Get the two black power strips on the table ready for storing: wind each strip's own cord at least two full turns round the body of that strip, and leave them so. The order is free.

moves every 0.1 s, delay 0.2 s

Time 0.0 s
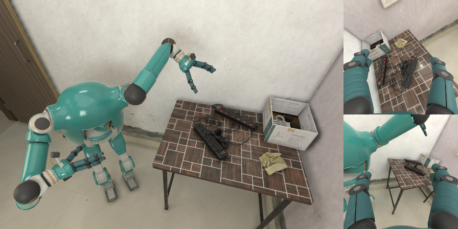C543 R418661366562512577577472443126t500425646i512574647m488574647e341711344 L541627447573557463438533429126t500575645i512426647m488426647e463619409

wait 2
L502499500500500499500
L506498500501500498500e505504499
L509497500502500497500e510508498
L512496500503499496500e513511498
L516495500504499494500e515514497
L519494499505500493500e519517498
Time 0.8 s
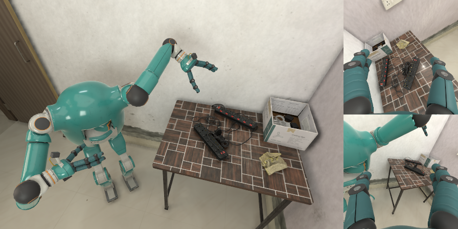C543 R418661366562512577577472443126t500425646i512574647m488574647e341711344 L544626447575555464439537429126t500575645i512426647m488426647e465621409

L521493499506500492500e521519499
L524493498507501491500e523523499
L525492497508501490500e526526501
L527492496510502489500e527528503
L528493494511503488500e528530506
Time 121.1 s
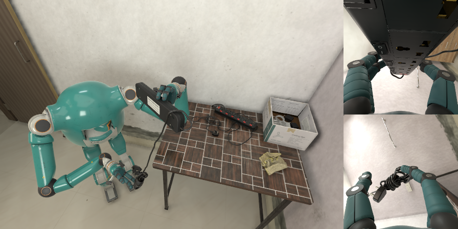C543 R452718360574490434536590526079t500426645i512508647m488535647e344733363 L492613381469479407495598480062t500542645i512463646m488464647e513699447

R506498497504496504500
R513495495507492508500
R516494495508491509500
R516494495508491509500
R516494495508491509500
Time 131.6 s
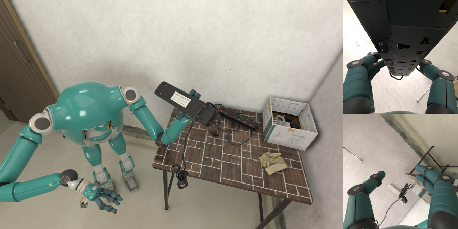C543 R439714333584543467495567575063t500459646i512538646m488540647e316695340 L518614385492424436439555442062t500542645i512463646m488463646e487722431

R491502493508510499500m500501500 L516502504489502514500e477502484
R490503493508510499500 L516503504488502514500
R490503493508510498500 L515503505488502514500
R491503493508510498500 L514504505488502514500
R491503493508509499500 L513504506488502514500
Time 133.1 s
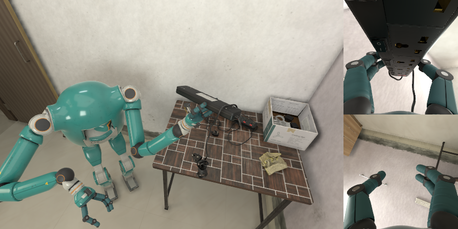C543 R427718324569553451532537587066t500458646i512541647m488541647e314701343 L540622394550415482423467445062t500540645i512461646m488461646e455720411

L500498500499500500500
hold
hold
hold
hold
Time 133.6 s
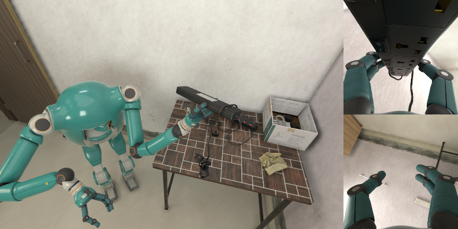C543 R427718324569553451532537587066t500458646i512541647m488541647e314701343 L540622394550415483423466445062t500539645i512461646m488461646e454719410

hold
hold
hold
hold
hold
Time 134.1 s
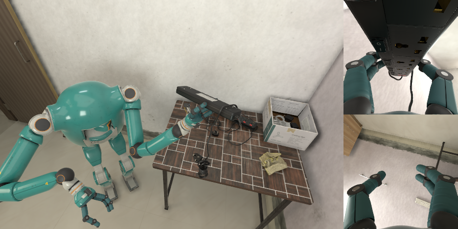C543 R427718324570553451532537587066t500458646i512541647m488541647e314701343 L540622394550415483423466445062t500539645i512461646m488461646e454719410

hold
hold
L500499500500500501500
L502500499498501503500
L504502499495502506500
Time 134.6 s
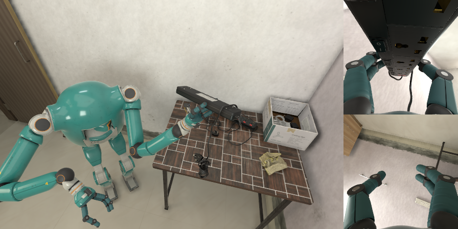C543 R427718324569553451532537587066t500458646i512541647m488541647e314701343 L540622394550415483423466445062t500539645i512461646m488461646e454719410

L505504498493502509500
L506505498492503512500
L508506498490503514500
L509507499489503515500
L509507499489503515500t500469492i500523495m500527494e496497498
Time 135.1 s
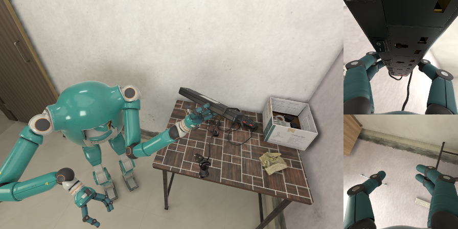C543 R427718324569553451532538587066t500458646i512541647m488541647e314701343 L543625393563423489428448453062t500539646i512461646m488461646e449716407

L509507499489503515500e509508506
L509507497490503516500e509505504
L507507498490503516500e499493495
L506506498490503515500e491484488
L505505499490502515500e489479487
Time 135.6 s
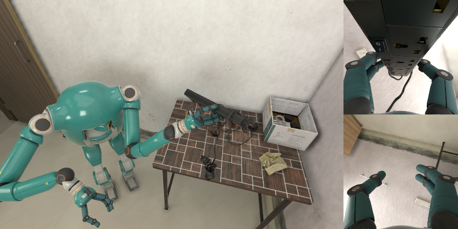C543 R427718324569553451532538587066t500458646i512541647m488541647e314700343 L549630392583444499446422469062t500539646i512460646m488460646e448714406

L505504501490502515500e489477487
R500500500 L504505502489502516500
L503505502489501516500
L502504501489501515500
L501504502489501515500
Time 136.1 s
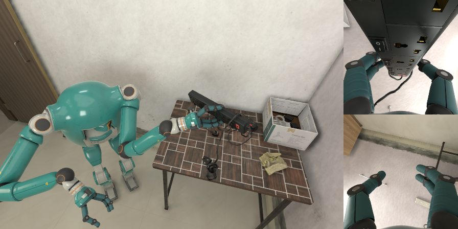C543 R427718324569553451532537587066t500458646i512541647m488541647e314701343 L552635392595471504471405488062t500539646i512460646m488460646e442704400

L501504502489501515500
L500504501489500515500
L499505501489500515500
L498505501489500515500
L497505501489500515500
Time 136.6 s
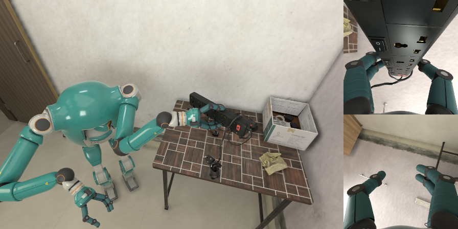C543 R427718324569553451532538587066t500458646i512541647m488541647e314701343 L552638393600500506499400508062t500539646i512460646m488460646e440690395

L496505500488500515500
L496504499488500515500
L496505499489499515500
L495505500488499514500
L495505499488500514500
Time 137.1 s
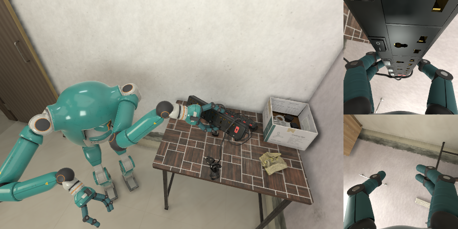C543 R427718324570553451532538587066t500458646i512541647m488541647e314701343 L550642393596529503527408529062t500539646i512460646m488460646e439676392

L495504498488500515500
L495504498488499514500
L495504499488499514500e502475501
L495504499488499514500e504473502
L495504498488499514500
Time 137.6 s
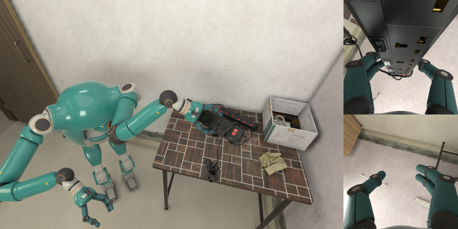C543 R427718324570553451532537587066t500458646i512541647m488541647e314701343 L548646392584554496549427548062t500539646i512460646m488460646e441663391

L495504498487499514500
L495504499487499514500
L495503499487499514500
L495503499487499514500
L495504499487499513500
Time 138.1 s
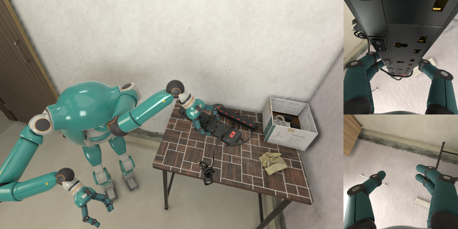C543 R427718324570553451532538587066t500458646i512541647m488541647e314701343 L545650391567572483564456563062t500539646i512460646m488460646e444651393

L496504499487499513500
L496502499488499512500
L497501500489499511500
L497501500490499509500
L498500501493499507500
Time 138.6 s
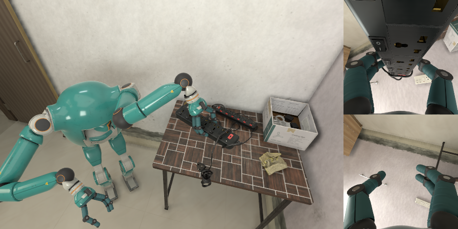C543 R427718324570553451532538587066t500458646i512541647m488541647e314701343 L542652390549581466569488571062t500539646i512460646m488460646e449641395

hold
L499499500499500501500
hold
hold
hold
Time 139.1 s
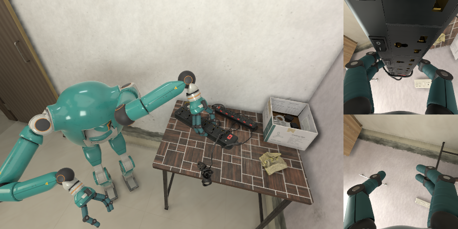C543 R427718324569553451532537587066t500458646i512541647m488541647e314701343 L542653390542581460569499572062t500539646i512460646m488460646e452638397

hold
L499511498
L499523494
L499528492
L498529494
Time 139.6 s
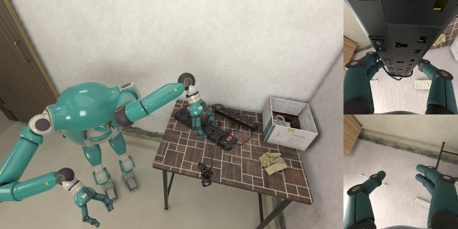C543 R427718324570553451532538587066t500458646i512541647m488541647e314701343 L541657389542581460569499572062t500539646i512460646m488460646e451639396

L498533497499499501500
L499536498
L499539499500499500500
L500540500500498500500e493522496
L500540501500498500500e494522497
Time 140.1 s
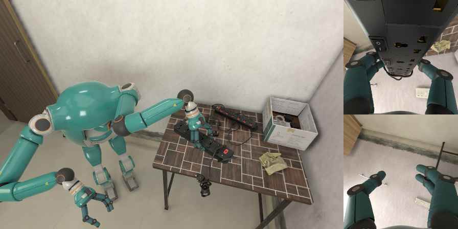C543 R427718324569553451532537587066t500458646i512541647m488541647e314701343 L541676386542581460568500573062t500539646i512460646m488460646e448651393

L500539501e493524497
L499539503500498500500e494525498
L499537505e495522499
L499535509499498500500e497520500
L500531512e501518501
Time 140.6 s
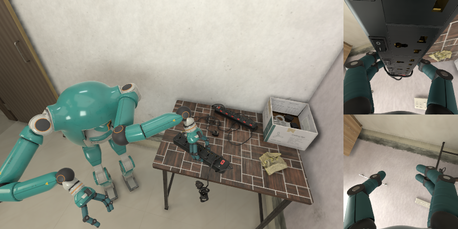C543 R427718324569553451532537587066t500458646i512541647m488541647e314701343 L541699387544581462565500576062t500539646i512460646m488460646e445664391

L500529514500499501500e502517501
L499528515500498501500e501516501
L499528516500498500500e502518502
L499528516e502518502
L500528515500499500500e503518503
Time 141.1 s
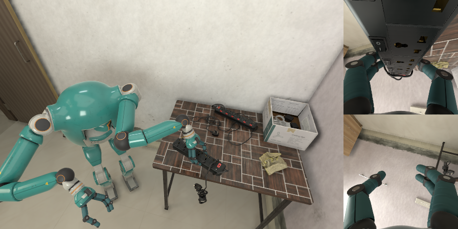C543 R427718324569553451532537587066t500458646i512541647m488541647e314701343 L541717394545581463563500578062t500539646i512460646m488460646e445675392

L500526514500498500500e502516503
L499522512
L499518509
L500514505
L500511503
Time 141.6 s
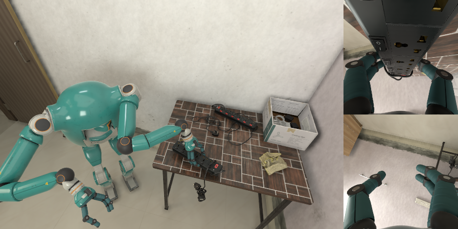C543 R427718324570553451532538587066t500458646i512541647m488541647e314701343 L541730401546581464561500579062t500539646i512460646m488460646e446685393

L500510502
L500509502
L500504501
hold
hold
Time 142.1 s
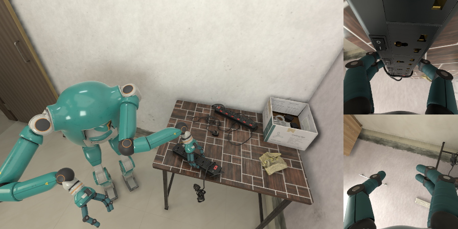C543 R427718324569553451532538587066t500458646i512541647m488541647e314701343 L542737403546581464561500579062t500539646i512460646m488460646e446690394

hold
hold
hold
hold
hold
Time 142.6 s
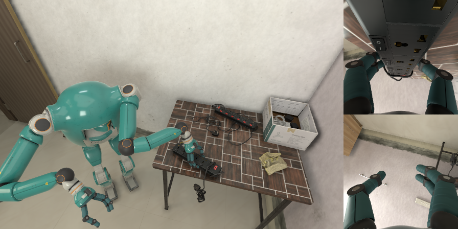C543 R427718324570553451532537587066t500458646i512541647m488541647e314701343 L541737403546581464561500579062t500539646i512460646m488460646e446690394

hold
hold
hold
hold
hold
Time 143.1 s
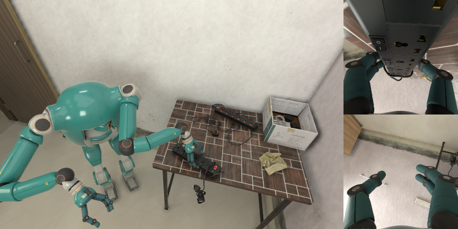C543 R427718324570553451532537587066t500458646i512541647m488541647e314701343 L541737403546581464561500579062t500539646i512460646m488460646e446690394

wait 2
L500501500t500484497i500512498m500514498
Lt500501500i500501500m500501500
Lt500502500i500499500m500499500
Lt500502500i500497500m500497500
Lt500503500i500496500m500496500
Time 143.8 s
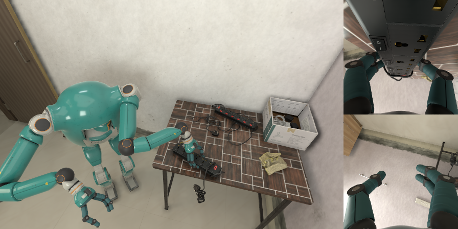C543 R427718324570553451532537587066t500458646i512541647m488541647e314701343 L541738403546581464561500579064t500541646i512459646m488459646e446690394

Lt500508500i500492500m500492500
Lt500511500i500490501m500491500
Li500493501
hold
Lt500501500
hold
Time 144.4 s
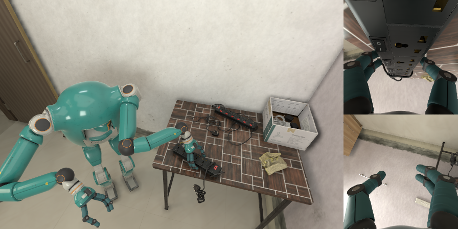C543 R427718324570553451532537587066t500458646i512541647m488541647e314701343 L541738403546581464561500579085t500551646i512449647m488450646e446690394

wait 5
L500499500
L500496500
L500490500
L500483500
L500477500
L500474500
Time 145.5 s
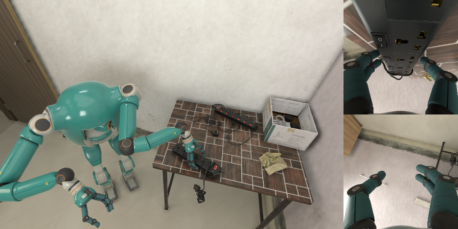C543 R427718324570553451532538587066t500458646i512541647m488541647e314701343 L541736403546581464561500579087t500552646i512448647m488449646e446689394

L500479500
L500490500
L500497500
L500500500
hold
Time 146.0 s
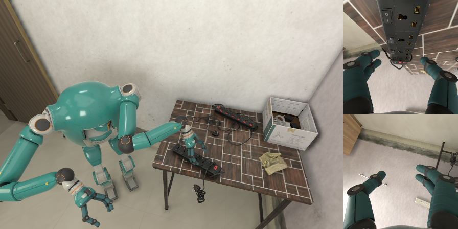C543 R427718324570553451532538587066t500458646i512541647m488541647e314701343 L541725403546581464561500579087t500552646i512448647m488449646e447683393

Le500496499
L501502502502500500500
L502504505505500500500
L503507507509500501500e500500500
L504509509513500501500e499498500
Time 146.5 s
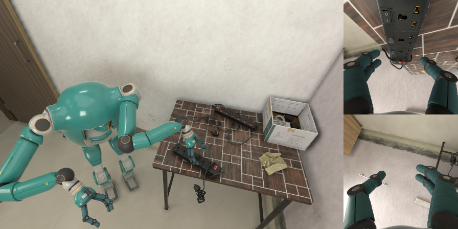C543 R427718324570553451532537587066t500458646i512541647m488541647e314701343 L541725403546581465561500579087t500552646i512448647m488449646e447682393

L506508513516500500500e499499500
L508508516520501499500e499501500
L510508519524502498500e500502500
L512509523528503497500i500508501e500506501
L516509525532505496500i500513503e499509501
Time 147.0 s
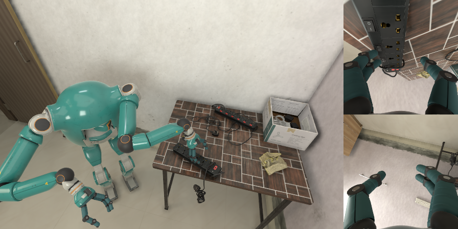C543 R427718324570553451532537587066t500458646i512541647m488541647e314700343 L545728409547587486562479576090t500552646i512442645m488449646e447681393

L521506525535507493500i500518504e498512502
L525499521537510490500i500519505e496515502
L529490512537513488500i500516504e495516502
L530476499536516487500e495512502
L529466488534518486500i500505501e496506501
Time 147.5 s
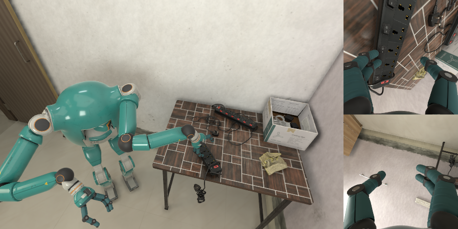C543 R427718324570553451532537587066t500458646i512541647m488541647e314701343 L554725419554580525565441547086t500552646i512448646m488451646e449680392

L528464478532519486500i500495500e497505501
L527465468530520487500i500492499e498505501
L524466460528521488500e499502500
L519469456526521490500e499502500
L514473453523520491500e500502500
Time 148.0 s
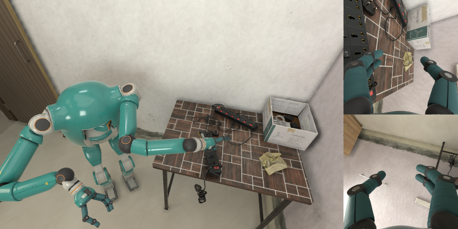C543 R427717324570553451532538587066t500458646i512541647m488541647e314700343 L571707411582541539551417480085t500553646i512453648m488449646e448683393

L510479454520519492500e499503501
L507484456518518493500e500502501
L503488460515515494500e500501500
L501492467512512495500e500502500
L500495475509510497500
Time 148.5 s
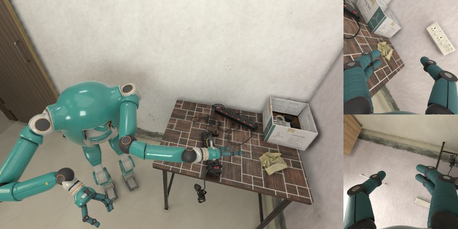C543 R427717324570553451532538587066t500458646i512541647m488541647e314700343 L578693385598514516521429433087t500553646i512449647m488449646e448683393

L500497484505507498500
L500499493502503499500
hold
hold
hold
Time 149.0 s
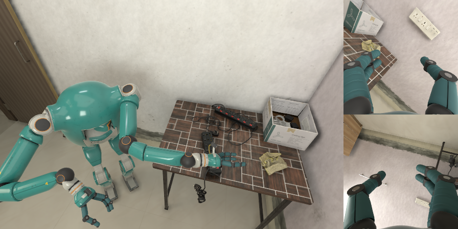C543 R427718324570553451532538587066t500458646i512541647m488541647e314701343 L578690373600507503506439421087t500553646i512449647m488449646e448684393

L500500500
hold
L501498499500501499500
L502495499499501499500
L504492499498502498500
L505489497497503497500
L507486496497504497500
L508482495496505497500
